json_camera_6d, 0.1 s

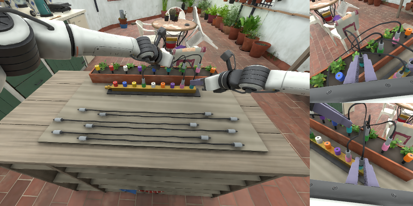R 196 -104 578, -34 -13 93, 91 -29 29, 13. L 72 -202 618, 43 -10 90, 85 38 -36, 13. Base. Head 0 46. Camera 433, 0 -70 -72
{"right": {"position": [0.196, -0.104, 0.578], "rotation": [-0.237, -0.947, -0.217, 0.910, -0.295, 0.291], "gripper": 0.013}, "left": {"position": [0.072, -0.202, 0.618], "rotation": [0.305, -0.921, -0.243, 0.852, 0.378, -0.362], "gripper": 0.013}, "base": [0.000, 0.000, 0.000], "head": [-0.001, 0.800]}

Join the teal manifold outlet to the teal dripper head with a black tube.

{"right": {"position": [0.196, -0.108, 0.573], "rotation": [-0.230, -0.944, -0.235, 0.910, -0.294, 0.292], "gripper": 0.025}, "left": {"position": [0.071, -0.207, 0.614], "rotation": [0.305, -0.919, -0.251, 0.852, 0.381, -0.359], "gripper": 0.025}, "base": [0.000, 0.000, 0.000], "head": [0.002, 0.800]}
